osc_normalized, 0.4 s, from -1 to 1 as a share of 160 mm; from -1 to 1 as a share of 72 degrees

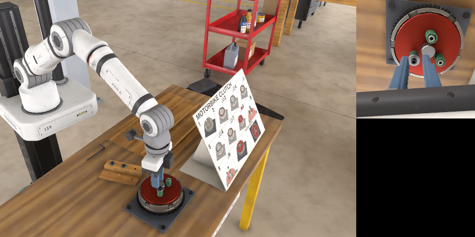R 740 37 124, -1 0 -100, -39 92 1, 20. Base. Camera 1215 -395 803, -56 60 -57, 72 69 3

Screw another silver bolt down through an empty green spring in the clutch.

[-0.304, 0.034, 0.030, 0.009, 0.001, 0.515, 0.63, 0.000, 0.000, 0.000]
